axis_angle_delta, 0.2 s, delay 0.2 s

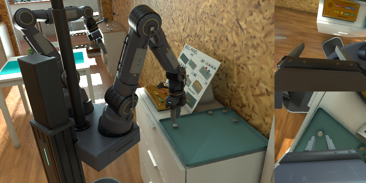R 283 -324 878, 0 0 -100, 100 9 0, 36. L 335 212 1123, 27 -15 -95, -50 -86 0, 110. Base. Camera -556 -875 1493, 66 62 -43, 66 -75 -7

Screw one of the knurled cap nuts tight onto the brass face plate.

right position: 0.0 0.1 -1.4
left position: 0.0 0.0 0.0
base: 0.0 0.0 0.0
